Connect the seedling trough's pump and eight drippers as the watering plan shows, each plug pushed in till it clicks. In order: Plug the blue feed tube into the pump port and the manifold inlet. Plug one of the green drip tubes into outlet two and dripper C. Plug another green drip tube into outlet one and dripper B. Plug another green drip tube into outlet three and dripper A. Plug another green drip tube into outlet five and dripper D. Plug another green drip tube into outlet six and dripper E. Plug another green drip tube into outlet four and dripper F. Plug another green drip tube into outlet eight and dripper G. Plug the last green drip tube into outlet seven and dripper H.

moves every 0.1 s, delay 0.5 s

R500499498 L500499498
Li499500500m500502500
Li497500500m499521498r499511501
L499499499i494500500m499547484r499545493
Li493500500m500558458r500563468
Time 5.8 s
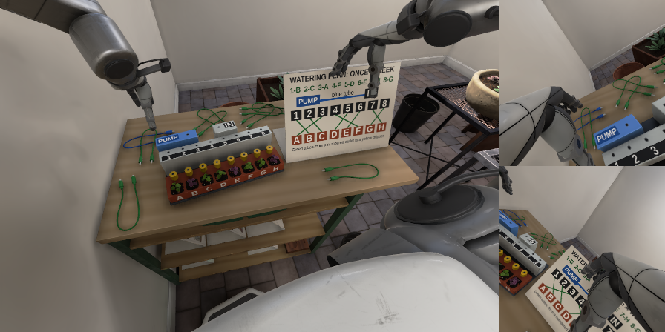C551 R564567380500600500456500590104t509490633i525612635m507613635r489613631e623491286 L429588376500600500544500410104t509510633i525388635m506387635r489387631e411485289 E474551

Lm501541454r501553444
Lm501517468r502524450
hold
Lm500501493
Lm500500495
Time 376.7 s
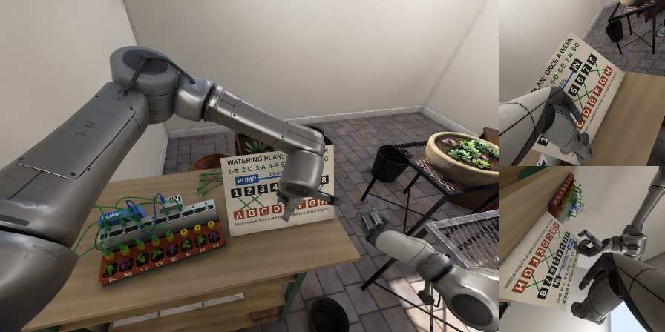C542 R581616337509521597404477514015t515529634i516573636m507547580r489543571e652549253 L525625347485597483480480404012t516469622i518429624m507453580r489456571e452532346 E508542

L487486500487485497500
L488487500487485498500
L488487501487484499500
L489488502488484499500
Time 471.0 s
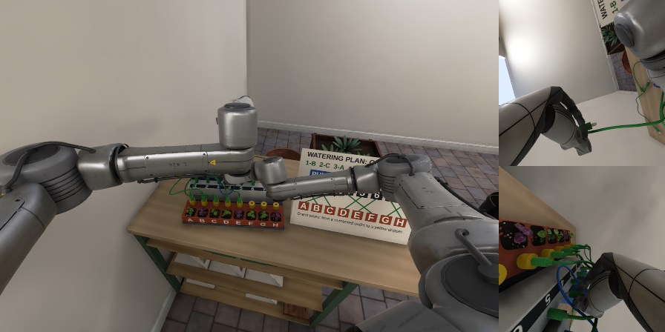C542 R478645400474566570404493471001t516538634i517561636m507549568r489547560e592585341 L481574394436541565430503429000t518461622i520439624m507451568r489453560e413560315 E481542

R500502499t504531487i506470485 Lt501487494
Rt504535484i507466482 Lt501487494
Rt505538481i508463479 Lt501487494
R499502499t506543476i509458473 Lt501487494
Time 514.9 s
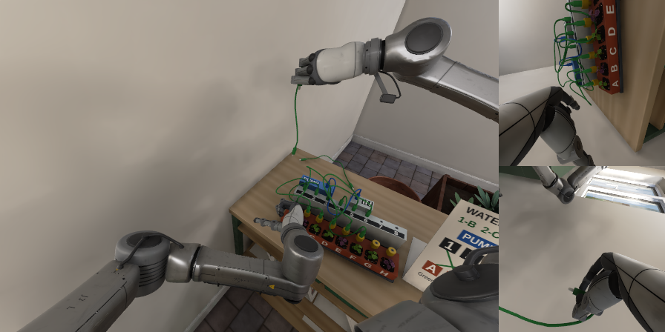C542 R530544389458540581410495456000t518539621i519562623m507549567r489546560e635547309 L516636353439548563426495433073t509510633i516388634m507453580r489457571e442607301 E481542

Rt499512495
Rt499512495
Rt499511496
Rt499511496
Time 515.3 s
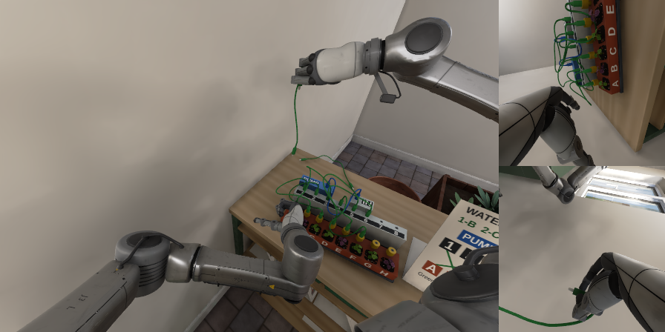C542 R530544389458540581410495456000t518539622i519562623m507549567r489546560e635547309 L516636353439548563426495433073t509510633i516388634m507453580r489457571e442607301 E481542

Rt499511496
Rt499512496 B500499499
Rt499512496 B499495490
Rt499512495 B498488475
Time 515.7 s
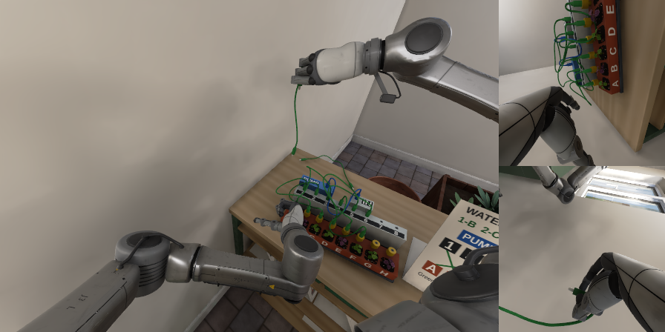C542 R530544389458540581410495456000t518539621i519562623m507549567r489546560e635547309 L516636353439548563426495433073t509510633i516388634m507453580r489457571e442607301 E481542

Rt499512495i502487493 B496480457
Rt499512495 B495474443
Rt499511496 B493470434
Rt499511496 B493467430
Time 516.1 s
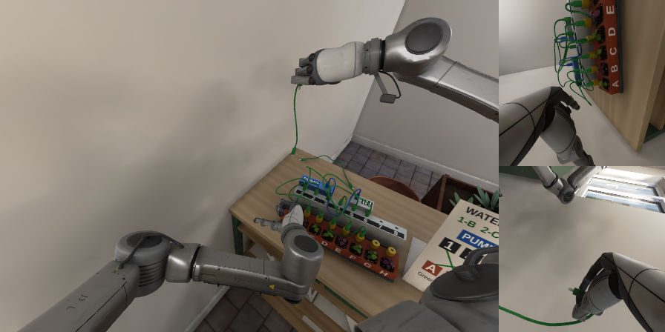C542 R530544389458540581410495456000t518539622i519562623m507549567r489546560e635547309 L517636353439548563426495433073t509510633i516388634m507453580r489457571e442607300 E481542

Rt499512496 B493467430
Rt499512496 B494470436
Rt499512495 B494476446
Rt499512495 B496482461
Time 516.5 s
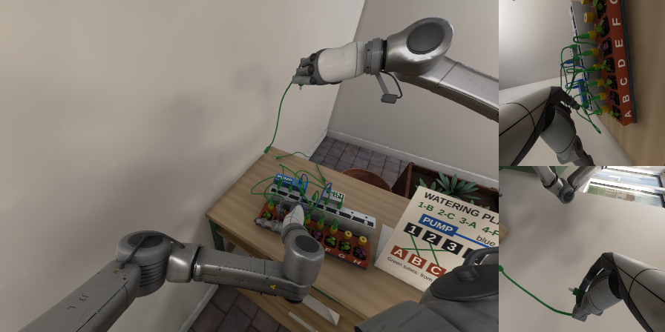C542 R531544389458540581410495456000t518539621i519562623m507549567r489546560e632547311 L517636353439548563426495433073t509510633i516388634m507453580r489457571e439607299 E481542

Rt499512495 B498490479
Rt499512496
R495500500500500499500t499512496
Rt499512496i503487493
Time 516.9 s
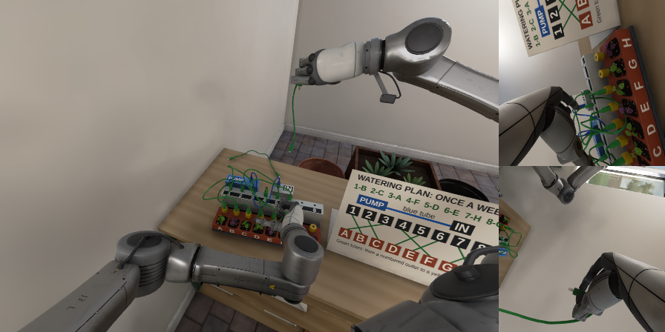C542 R530544389458540581410494456000t518539622i519561623m507549567r489546560e631547311 L516636353439548563426495433073t509510633i516388634m507453580r489457571e438607299 E481542

Rt499512495
Rt499512495
Rt499512495
Rt499511496
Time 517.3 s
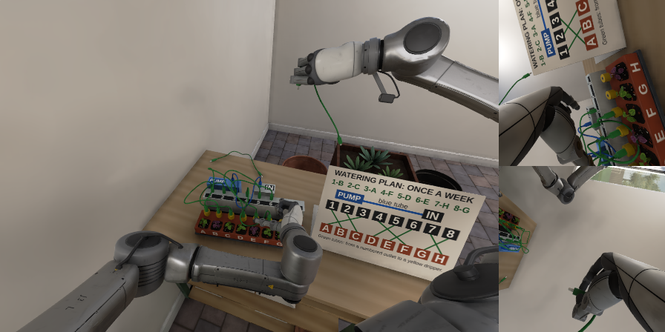C542 R529544389458540581410495456000t518539621i519562623m507549567r489546560e634547309 L516636353439548563426495433073t509510633i516388634m507453580r489457571e440607301 E481542

Rt499511496
Rt499511496
Rt499512496
Rt499512496
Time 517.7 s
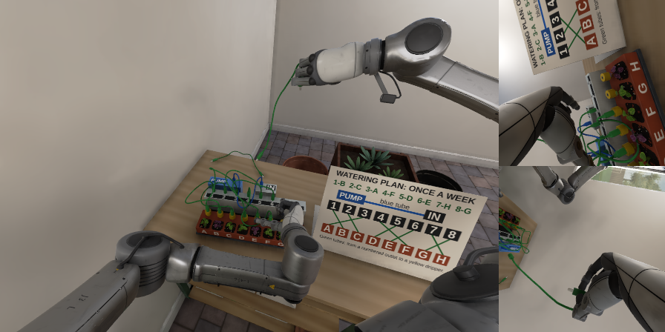C542 R530544389458540581410495456000t518539621i521562623m507549567r489546560e635547309 L517636353439548563426495433073t509510633i516388634m507453580r489457571e442607301 E481542

Rt500512495
Rt500512495
Rt500512495
Rt500511496
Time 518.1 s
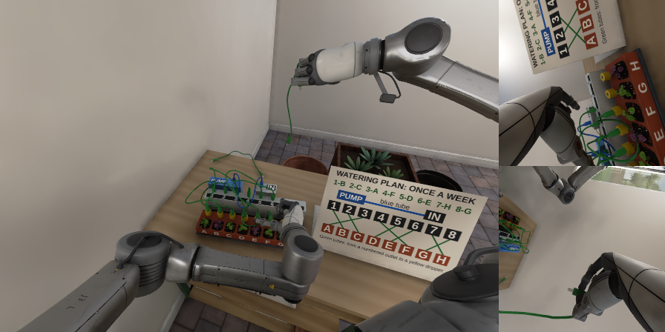C542 R530544389458540581410495456000t518539621i521561623m507549567r489546560e635547309 L516636353439548563426495433073t509510633i516388634m507453580r489457571e442607301 E481542

Rt500511496
Rt500511496
Rt500512496
Rt500512496
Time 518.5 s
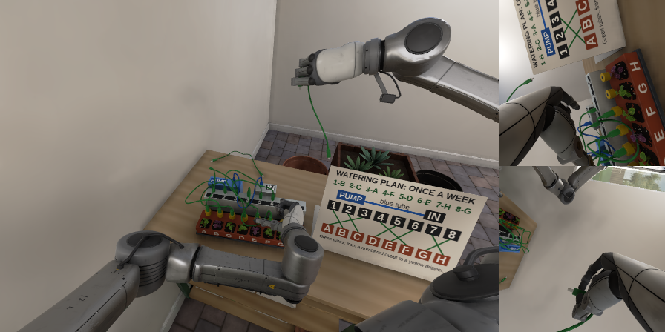C542 R530544389458540581410495456000t518539621i521561623m507549567r489546560e635547309 L516636353439548563426495433073t509510633i516388634m507453580r489457571e442607301 E481542

Rt500512496
Rt500512495
Rt500512495
Rt500512495
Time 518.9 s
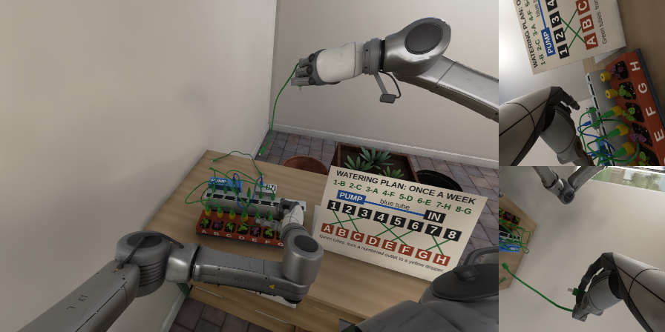C542 R530544389458540581410495456000t518539621i521561623m507549567r489546560e635547309 L516636353439548563426495433073t509510633i516388634m507453580r489457571e442607301 E481542

Rt500511496
Rt501511496
Rt501512496
Rt501512496
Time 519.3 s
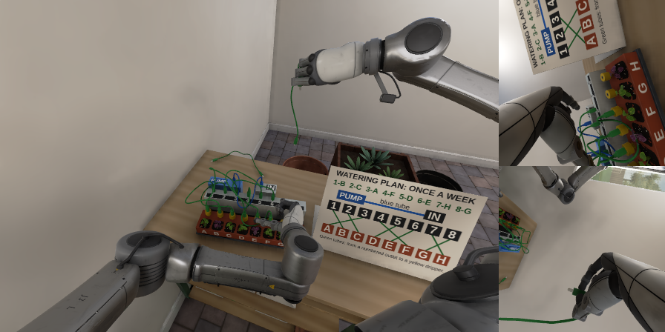C542 R530544389458540581410495456000t518539621i521561623m507549567r489546560e635547309 L516636353439548563426495433073t509510633i516388634m507453580r489457571e442607301 E481542

Rt501512496
Rt501512495
Rt501512495
Rt501512495
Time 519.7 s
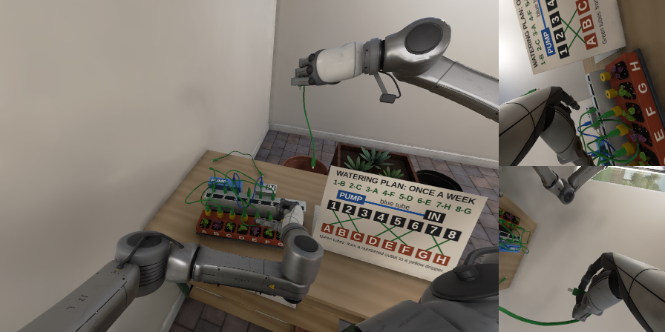C542 R530544389458540581410495456000t518539621i521561623m507549567r489546560e635547309 L516636353439548563426495433073t509510633i516388634m507453580r489457571e442607301 E481542

Rt501511496
Rt501511496
Rt501512496
hold
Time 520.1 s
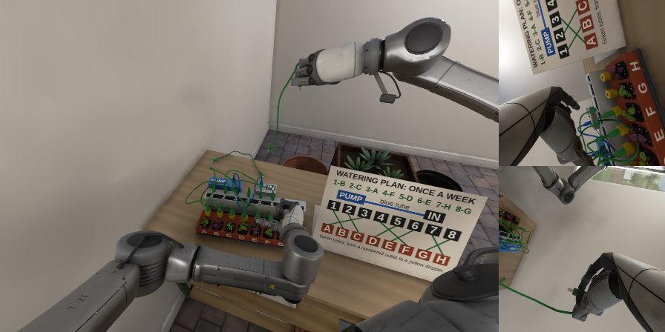C542 R530544389458540581410495456000t518539621i521561623m507549567r489546560e635547309 L516636353439548563426495433073t509510633i516388634m507453580r489457571e442607301 E481542

hold
hold
hold
hold
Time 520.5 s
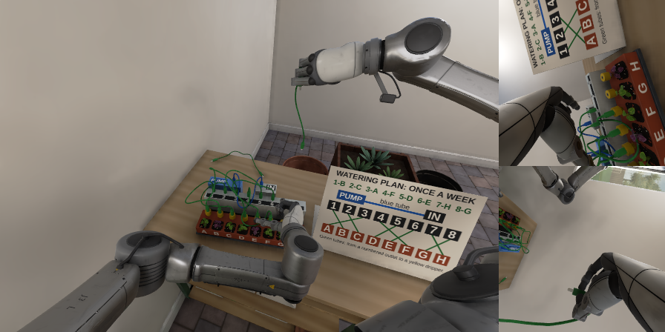C542 R530544389458540581410495456000t518539621i521561623m507549567r489546560e635547309 L516636353439548563426495433073t509510633i516388634m507453580r489457571e442607301 E481542

hold
hold
hold
hold
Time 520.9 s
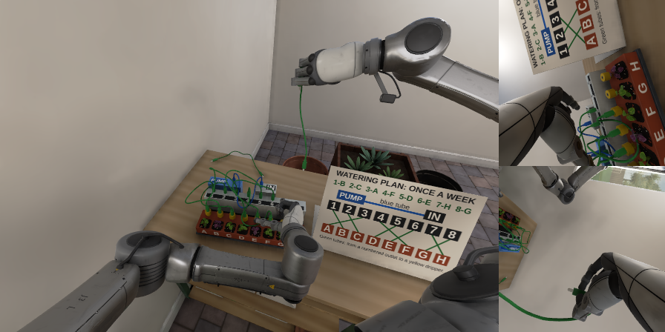C542 R530544389458540581410495456000t518539622i521561623m507549567r489546560e635547309 L516636353439548563426495433073t509510633i516388634m507453580r489457571e442607301 E481542

hold
hold
hold
hold
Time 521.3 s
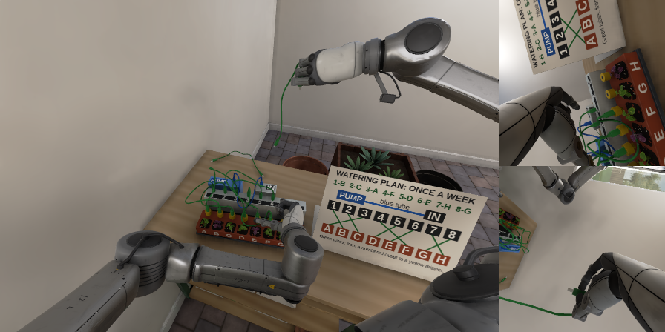C542 R530544389458540581410495456000t518539622i521561623m507549567r489546560e635547309 L516636353439548563426495433073t509510633i516388634m507453580r489457571e442607301 E481542

hold
hold
hold
hold
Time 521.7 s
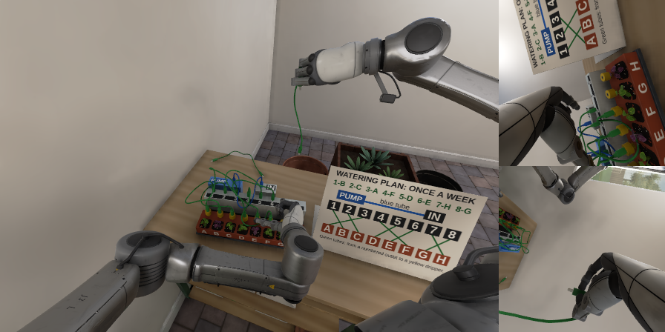C542 R530544389458540581410495456000t518539622i521561623m507549567r489546560e635547309 L516636353439548563426495433073t509510633i516388634m507453580r489457571e442607301 E481542

hold
hold
hold
hold
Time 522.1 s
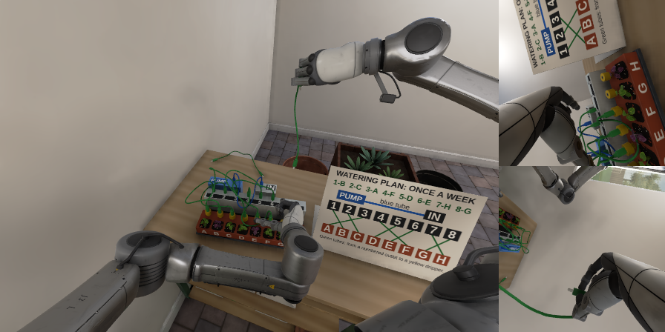C542 R530544389458540581410495456000t518539622i521561623m507549567r489546560e635547309 L516636353439548563426495433073t509510633i516388634m507453580r489457571e442607301 E481542

hold
hold
hold
hold
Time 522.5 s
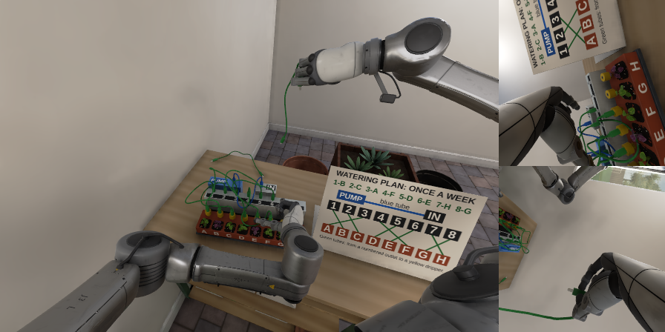C542 R530544389458540581410495456000t518539622i521561623m507549567r489546560e635547309 L516636353439548563426495433073t509510633i516388634m507453580r489457571e442607301 E481542

hold
hold
hold
hold
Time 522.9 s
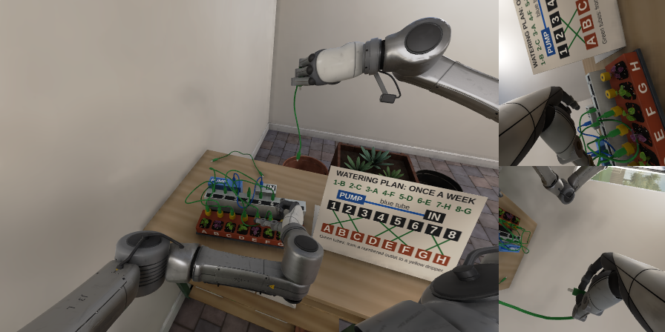C542 R530544389458540581410495456000t518539622i521561623m507549567r489546560e635547309 L516636353439548563426495433073t509510633i516388634m507453580r489457571e442607301 E481542

hold
hold
hold
Rt504512495i501488493
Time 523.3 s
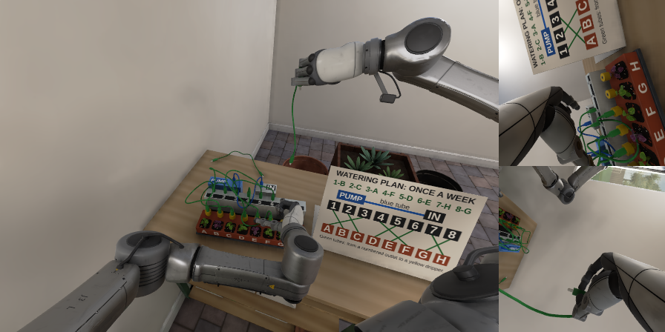C542 R530544389458540581410495456000t518539622i521561623m507549567r489546560e635547309 L516636353439548563426495433073t509510633i516388634m507453580r489457571e442607301 E481542

Rt504512495
Rt504512495
Rt504512496
Rt504512496
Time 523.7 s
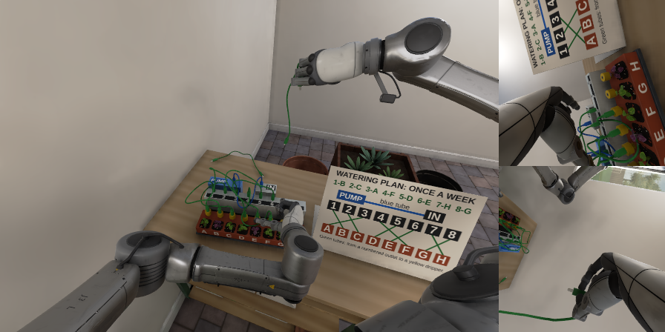C542 R530544389458540581410495456000t518539622i521561623m507549567r489546560e635547309 L516636353439548563426495433073t509510633i516388634m507453580r489457571e442607301 E481542

Rt504512496
Rt504512496
Rt504512496
Rt504512496
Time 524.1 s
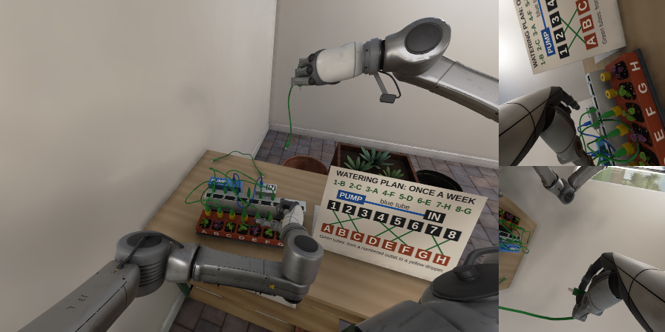C542 R530544389458540581410495456000t518539621i520562623m507549567r489546560e635547309 L516636353439548563426495433073t509510633i516388634m507453580r489457571e442607301 E481542

Rt504512496
Rt504512496
Rt504512495
Rt504512495
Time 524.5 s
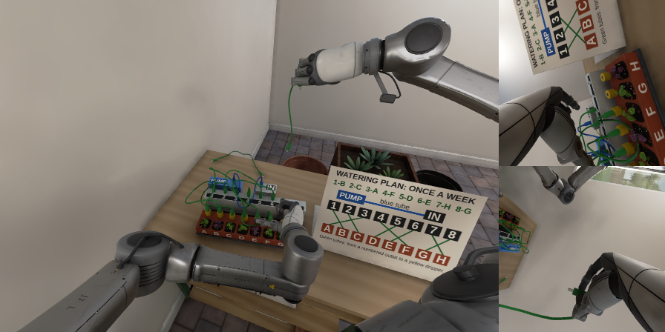C542 R530544389458540581410495456000t518539622i520561623m507549567r489546560e635547309 L516636353439548563426495433073t509510633i516388634m507453580r489457571e442607301 E481542

Rt504512496
Rt504512496
Rt504512496
Rt505512496
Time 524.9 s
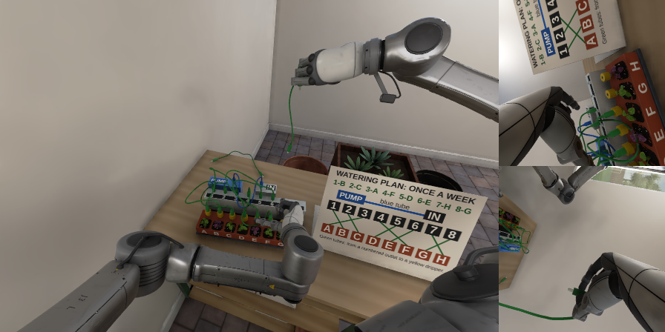C542 R530544389458540581410495456000t518539622i520561623m507549567r489546560e635547309 L516636353439548563426495433073t509510633i516388634m507453580r489457571e442607301 E481542

Rt505512496
Rt505512496
Rt505512495
Rt505512495
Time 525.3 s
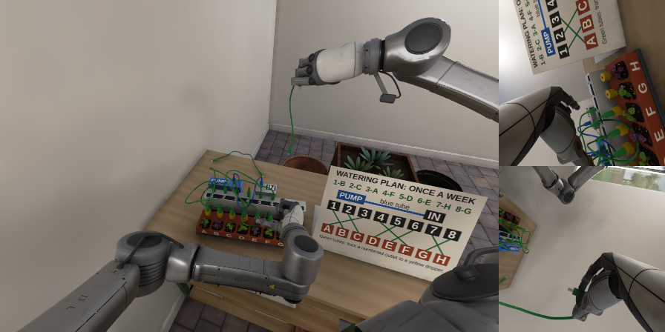C542 R530544389458540581410495456000t518539622i520561623m507549567r489546560e635547309 L516636353439548563426495433073t509510633i516388634m507453580r489457571e442607301 E481542

Rt505512496
Rt505512496
Rt505512496
Rt505512496
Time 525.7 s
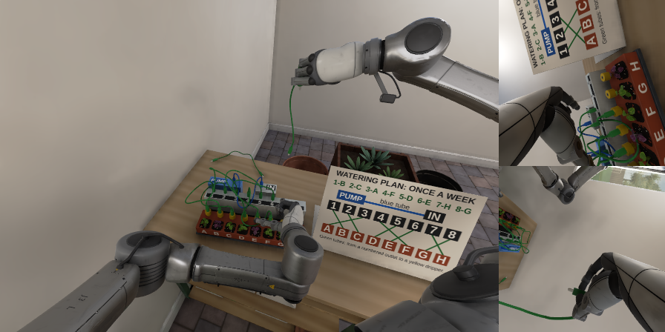C542 R530544389458540581410495456000t518539622i520562623m507549567r489546560e635547309 L516636353439548563426495433073t509510633i516388634m507453580r489457571e442607301 E481542

Rt505512496
Rt505512496
Rt505512495
Rt505512495
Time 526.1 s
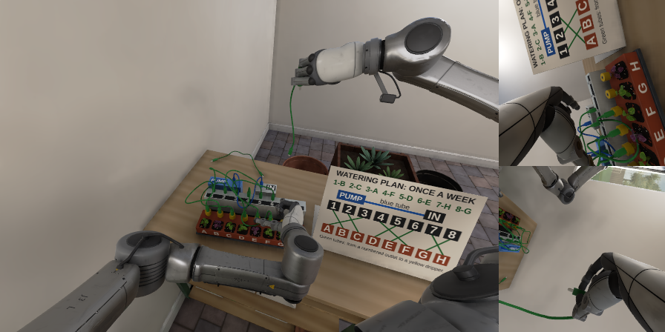C542 R530544389458540581410495456000t518539622i520562623m507549567r489546560e635547309 L516636353439548563426495433073t509510633i516388634m507453580r489457571e442607301 E481542

Rt505512496
Rt505512496
Rt505512496
Rt505512496
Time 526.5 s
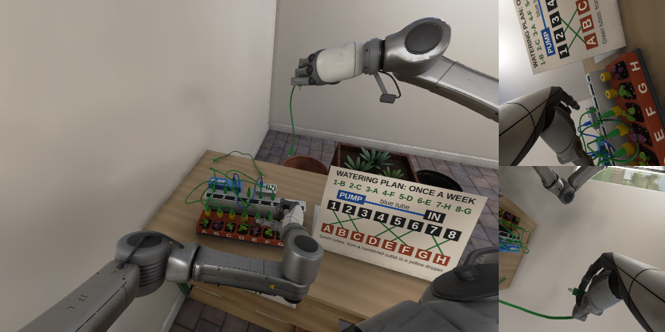C542 R530544389458540581410495456000t518539622i520562623m507549567r489546560e635547309 L516636353439548563426495433073t509510633i516388634m507453580r489457571e442607301 E481542

Rt506512496
Rt506512496
Rt506512495
Rt506512495
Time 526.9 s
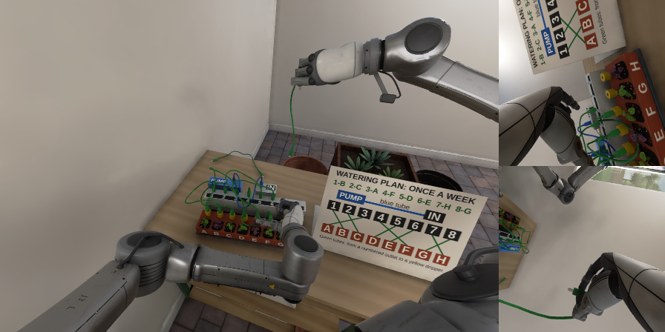C542 R530544389458540581410495456000t518539622i520562623m507549567r489546560e635547309 L516636353439548563426495433073t509510633i516388634m507453580r489457571e442607301 E481542

Rt506512496
Rt506512496
Rt506512496
Rt506512496
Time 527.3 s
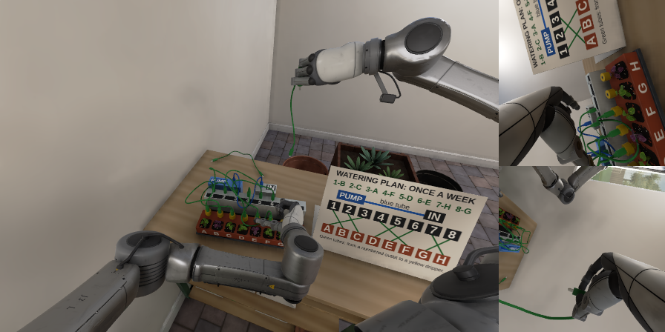C542 R530544389458540581410495456000t518540622i520562623m507549567r489546560e635547309 L516636353439548563426495433073t509510633i516388634m507453580r489457571e442607301 E481542

Rt506512496
Rt506512496
Rt506512495
Rt506512495
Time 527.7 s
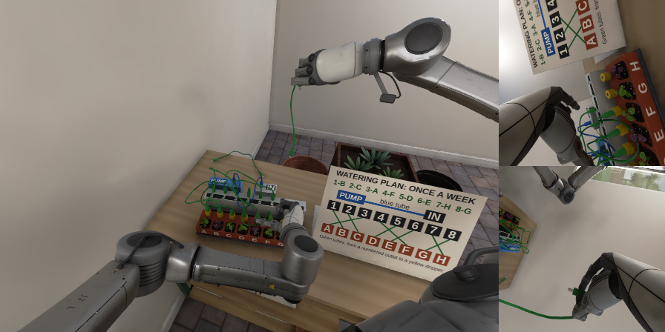C542 R530544389458540581410495456000t518540622i520562623m507549567r489546560e635547309 L516636353439548563426495433073t509510633i516388634m507453580r489457571e442607301 E481542

Rt506512496
Rt506512496
Rt506512496 Lt501497501i500505502
Rt506512496 L501497505500505500500t501493501i500509502e494488508
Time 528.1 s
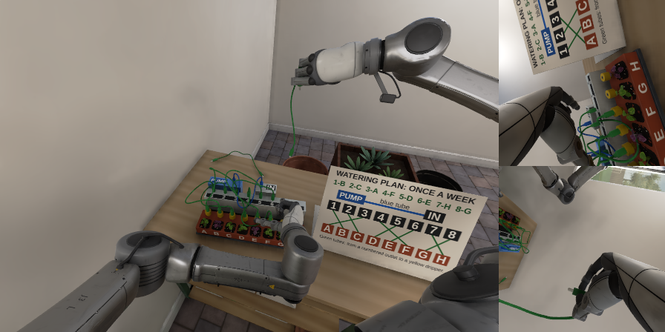C542 R530544389458540581410495456000t518540622i520562623m507549567r489546560e635547309 L516636353439548563426495433073t509510633i516388634m507453580r489457571e442607301 E481542

Rt506512496 L502495514499512500500t502490501i500512501e486474518
Rt506512495 L507491524498516500500t502489500i500512500e484468521
Rt507512495 L514488529497517500500t502490499i500509499e489470518
Rt507512496 L521484531496518500500t502491500i500509500
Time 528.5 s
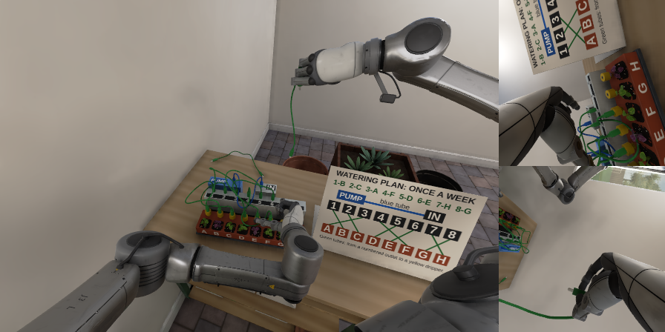C542 R530544389458540581410495456000t518540622i520562623m507549567r489546560e635547309 L516636353439548563426495433073t509510633i516388634m507453580r489457571e442607301 E481542

Rt507512496 L525480531495519500500t502491500i500509500
Rt507512496 L527477529494519499500t502490500i500510500
Rt507512496 L527475526493518499500t502489500i500511500
Rt507512496 L526475522493518500500t502490500i500511500
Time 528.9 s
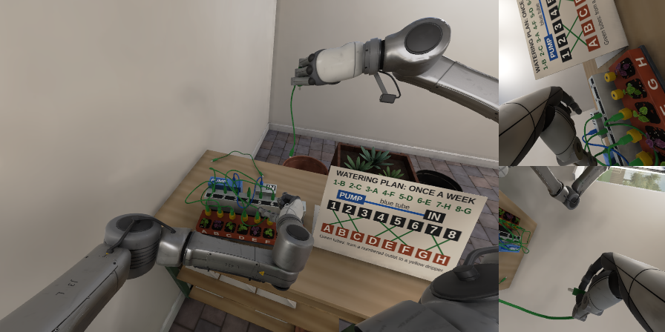C542 R530544389458540581410495456000t518540621i520562623m507549567r489546560e635547309 L519634360450548572416494446053t511498634i517403636m507453580r489457571e438599306 E481542

Rt507512495 L526475519493519500500t501492500i499507500e508462513
Rt507512495 L523475518493518500500t501493501i500505500e508460512
Rt507512496 L520476517493517500500t499502500e509459510
Rt507512496 L513482517495514500500t500489497i502517496m500500498r500500498
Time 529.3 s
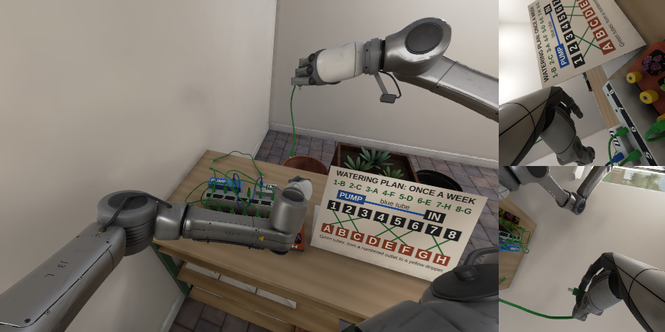C542 R530544389458540581410495456000t518540622i520562623m507549567r489546560e635547309 L530627373468554578406490469036t513486634i517415635m507453580r489457571e437587312 E481542

Rt507512496 L506488517497509500500t500499500i499502500m499500500r500500501
Rt507512495 L500494512498505500500t500497500i500502500m500500501r500500501
Rt507512495 L499496504t501486497i502511497m500500499r500500498
Rt507512496 Lt500499500i500497500m500500501r500500499
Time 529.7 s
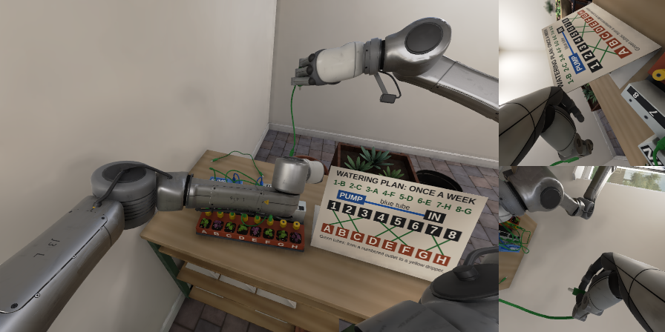C542 R530544389458540581410495456000t518540621i520562623m507549567r489546560e635547308 L541618382486561578401486494021t514476634i516424636m507453580r489457571e440572317 E481542

Rt507512496 Li499493501r500500501
Rt507512496 Lm500500501r500500502
Rt507512496 Lr500500501
Rt507512495
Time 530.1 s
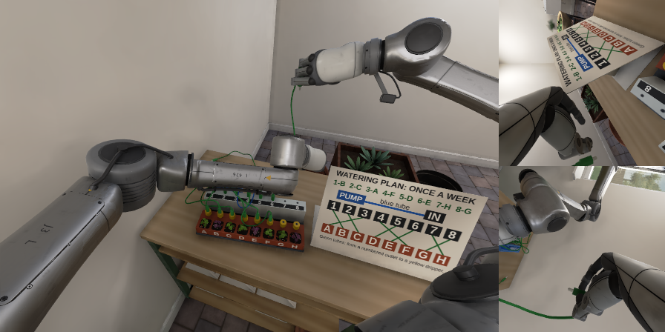C542 R530544389458540581410495456000t518540621i520562623m507549567r489546560e635547308 L544614388495565576401485506015t515473634i517430635m507453580r489457572e442562319 E481542

Rt507512495 L500499498
Rt507512496
Rt507512496
Rt507512496
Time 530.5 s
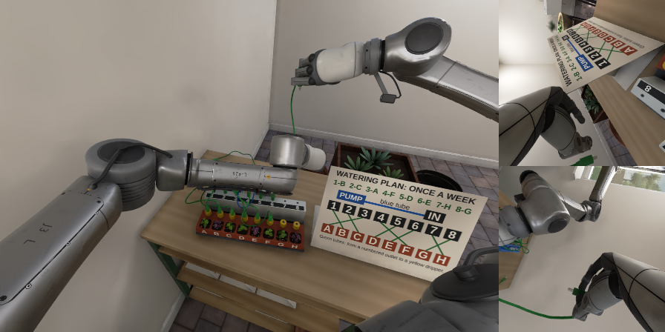C542 R530544389458540581410495456000t518540622i520562623m507549567r489546560e635547308 L544614388495565576401486506015t515472634i517427635m507453581r489457572e442561319 E481542

Rt507512495
Rt507512495
Rt507512496
Rt507512496
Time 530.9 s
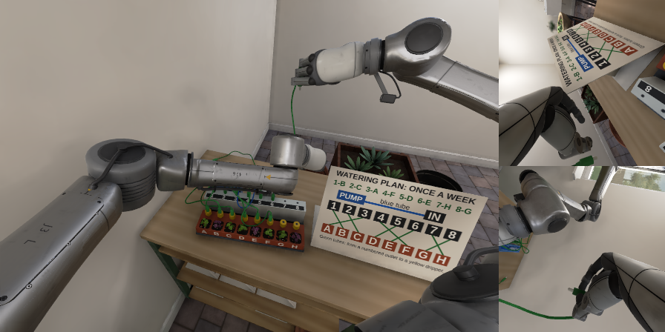C542 R530544389458540581410495456000t518540622i520562623m507549567r489546560e635547308 L545614388495565576401486506016t515472634i517427635m507453580r489457572e442561319 E481542

Rt507512496 L493497501500500499500
Rt507512495 L486494505
Rt507512495 L482493509500500499500
Rt507512496 L481492512500499499500
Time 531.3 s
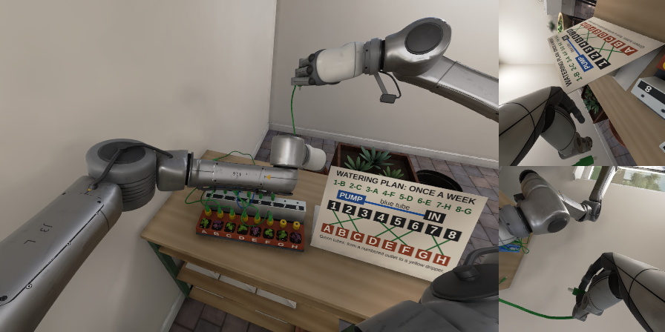C542 R530544389458540581410495456000t518540621i520562623m507549567r489546560e635547308 L545614388495565576401486506016t515472634i517427635m507453580r489457572e442561319 E481542

Rt507512496 L486494515500499498500
Rt507512496 L491495517
Rt507512496 L497497515500500499500
Rt507512495 L499498511
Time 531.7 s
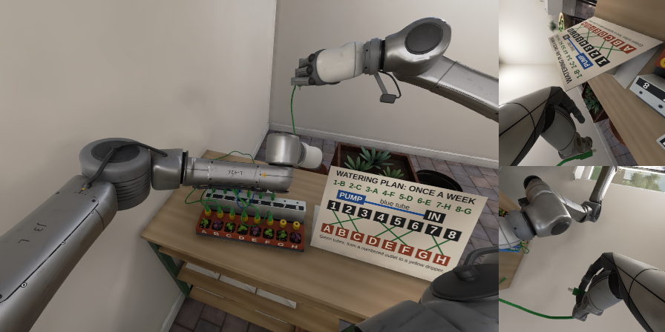C542 R530544389458540581410495456000t518540621i520562623m507549567r489546560e635547308 L541613389496565576401486506016t515472634i517427635m507453580r489457572e440561319 E481542

Rt507512495 L499499505500500499500
Rt507512496 L499498501
Rt507512496
Rt507512496
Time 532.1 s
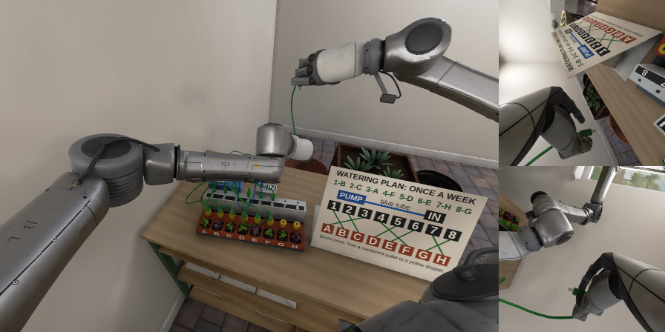C542 R530544389458540581410495456000t518540622i520562623m507549567r489546560e635547308 L537611396496565576401488505016t515472634i517427635m507453580r489457572e437559319 E481542

Rt507512495 L499499498
Rt507512495
Rt507512496 Lt501497500i500504500
Rt507512496 L500500497t501496500
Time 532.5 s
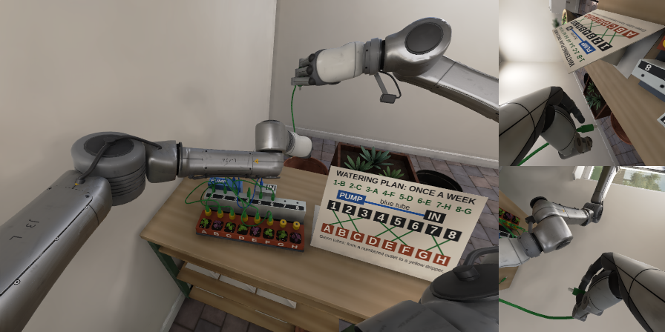C542 R530544389458540581410495456000t518540622i520562623m507549567r489546560e635547308 L537611399497565576401489505016t515472634i517427635m507453580r489457572e439558319 E481542

Rt507512496 Li500504500
Rt507512495 Lt501497500i500504500
Rt507512495 Li500504500
Rt507512496 Lt500497501i500505500
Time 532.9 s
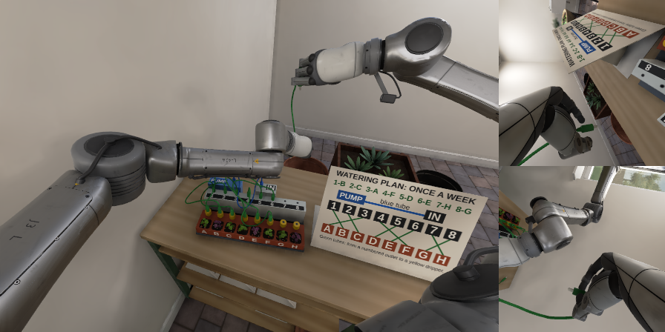C542 R530544389458540581410495456000t518540621i520562623m507549567r489546560e635547308 L537611399497565576401489505016t515472634i517427635m507453580r489457572e439558320 E481542

Rt507512496 Li500505500
Rt507512496 Lt500496500i500505500
Rt507512495 Lt501494500i501505500
Rt507512495 Li501505500
